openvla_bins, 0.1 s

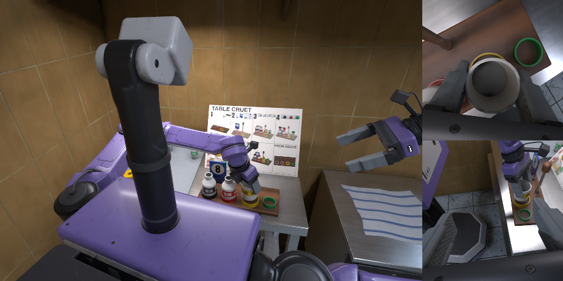R 332 29 560, -79 36 49, 23 -57 79, 94. L 143 163 838, 37 67 65, 58 38 -72, 57. Base. Camera 648, -3 -87 -48

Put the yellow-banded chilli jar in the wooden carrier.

128 128 128 128 128 128 255 128 130 129 128 128 128 127 128 128 128
